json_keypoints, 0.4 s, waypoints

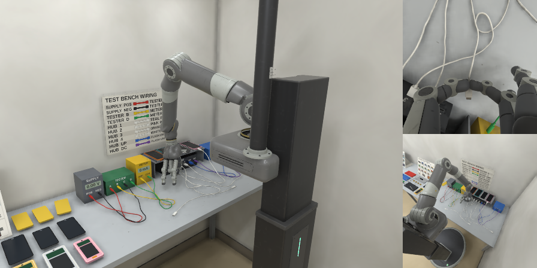R 583 -7 46, -13 -5 -99, -48 88 2, 0, tips 0 -12 159, 30 98 175, 0 7 161, -30 100 175. Base. Camera -559 854 721, 71 -64 -30, -67 -74 1
{"arm": {"points": [598.9, -0.7, 164.4, 588.2, -15.8, 45.5, 578.5, 1.7, 45.8], "thumb": [0.0, -12.3, 158.5], "index": [30.3, 97.6, 174.8], "middle": [0.0, 7.4, 161.0], "ring": [-30.3, 99.8, 174.6]}, "base": [0.0, 0.0, 0.000]}

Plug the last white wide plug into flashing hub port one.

{"arm": {"points": [599.7, -2.1, 164.2, 589.6, -16.3, 45.1, 580.3, 1.5, 45.4], "thumb": [0.0, -4.3, 153.5], "index": [30.3, 94.8, 176.5], "middle": [0.0, -5.6, 153.0], "ring": [-30.3, 95.3, 176.2]}, "base": [-0.2, 0.0, 0.000]}
